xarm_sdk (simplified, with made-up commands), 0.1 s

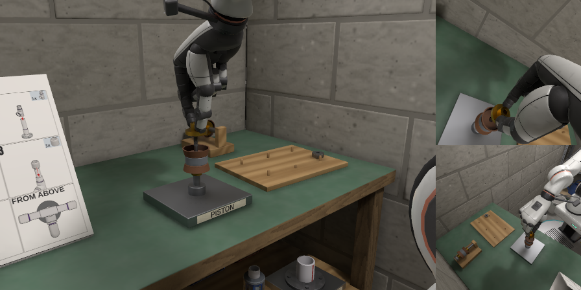R 604 77 933, 2 0 -100, 99 14 2, 6, tips 22 48 176, 22 86 178, 10 64 89, -14 60 80, -31 60 72. Base. Camera -91 280 1095, 90 -32 -28, -34 -94 -1
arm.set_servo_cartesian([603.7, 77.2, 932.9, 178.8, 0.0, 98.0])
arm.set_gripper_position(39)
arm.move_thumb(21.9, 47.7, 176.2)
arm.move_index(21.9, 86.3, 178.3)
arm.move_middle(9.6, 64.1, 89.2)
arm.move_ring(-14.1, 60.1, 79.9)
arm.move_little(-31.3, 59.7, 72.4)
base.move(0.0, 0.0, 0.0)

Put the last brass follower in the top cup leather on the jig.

arm.set_servo_cartesian([603.6, 77.2, 927.1, 178.8, 0.0, 98.0])
arm.set_gripper_position(0)
arm.move_thumb(22.5, 58.9, 173.1)
arm.move_index(24.0, 73.9, 174.6)
arm.move_middle(9.5, 64.1, 89.1)
arm.move_ring(-14.7, 59.7, 80.5)
arm.move_little(-30.8, 59.7, 72.3)
